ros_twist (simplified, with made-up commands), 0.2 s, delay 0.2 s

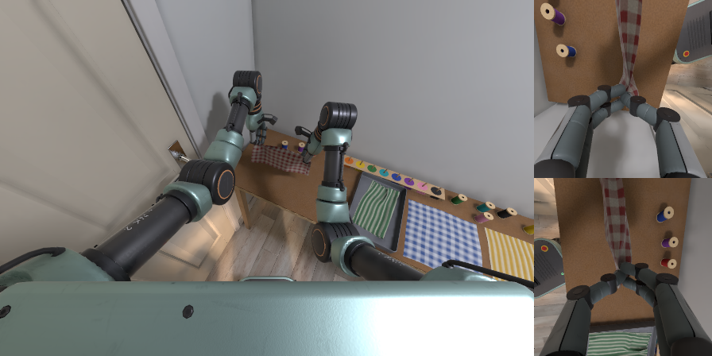R 571 -147 180, 27 13 -95, 90 -39 20, 0, tips 0 -5 143, 12 5 144, -12 6 144. L 647 32 180, 0 -11 -99, -92 39 -4, 0, tips 0 5 142, 12 -5 144, -12 -5 144. Base. Head 0 56. Camera 127 3 695, 55 0 -83, 0 -100 0

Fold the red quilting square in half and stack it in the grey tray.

right_twist: {linear: {x: 0.000, y: 0.000, z: 0.000}, angular: {x: 0.00, y: 0.00, z: 0.00}}
right_gripper: {position: 0.000}
right_thumb: {thumb_x: 0.000, thumb_y: 0.000, thumb_z: 0.000}
right_index: {index_x: 0.000, index_y: 0.000, index_z: 0.000}
right_middle: {middle_x: 0.000, middle_y: 0.000, middle_z: 0.000}
left_twist: {linear: {x: 0.000, y: 0.000, z: 0.000}, angular: {x: 0.00, y: 0.00, z: 0.00}}
left_gripper: {position: 0.000}
left_thumb: {thumb_x: 0.000, thumb_y: 0.000, thumb_z: 0.000}
left_index: {index_x: 0.000, index_y: 0.000, index_z: 0.000}
left_middle: {middle_x: 0.000, middle_y: 0.000, middle_z: 0.000}
cmd_vel: {linear: {x: -0.099, y: -0.252}, angular: {z: 0.10}}
head: {pan: 0.00, tilt: 0.00}
